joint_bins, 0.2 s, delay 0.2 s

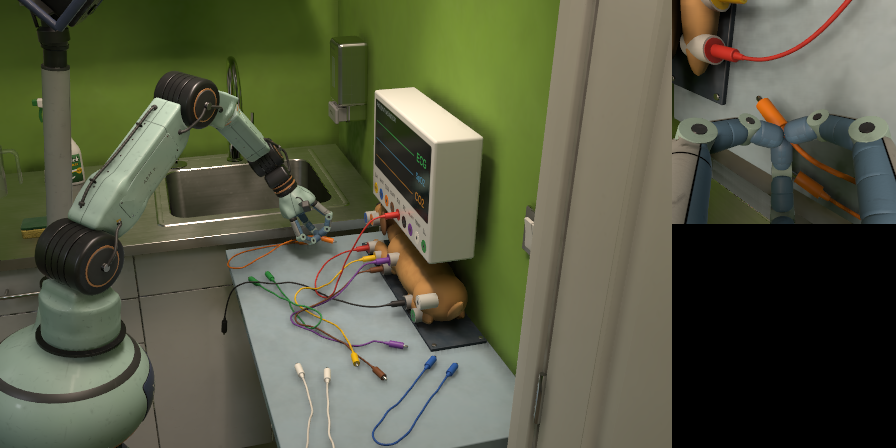R joints -44 42 87 -54 44 -77, 515 350 47, 50 -19 -85, -80 29 -53, 2, tips 0 -9 130, 10 3 132, -7 2 133. Torso joints 282. Camera 130 -1302 887, 23 88 -43, 97 -25 -1

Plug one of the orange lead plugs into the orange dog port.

128 123 128 132 131 123 0 128 128 128 128 128 128 128 128 128 128
